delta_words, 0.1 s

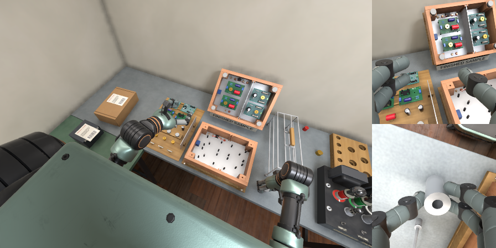R 370 754 150, 0 100 0, -100 0 10, 19, tips 0 -17 144, 12 19 146, -12 18 146. L -15 488 402, 57 38 73, 76 10 -64, 59, tips 0 39 146, 12 -37 147, -12 -37 147. Base. Camera 1609, 0 83 56, 100 0 0

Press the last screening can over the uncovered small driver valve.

R right 0 tipaway 0 close 15t500531482i500473488m500471487 L right 0 tipaway 0 open 1t500500501i500500500m500500500 B500500500
